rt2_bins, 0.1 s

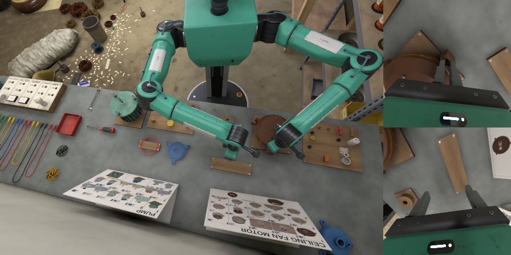R 632 47 934, 0 0 -100, 93 -36 0, 80. L 599 262 855, 0 0 -100, 48 -88 0, 11. Base. Camera 864 -38 1810, -38 -11 -92, -2 99 -12

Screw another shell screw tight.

0 128 128 128 128 128 128 69 128 127 128 128 127 88 239 128 128 128
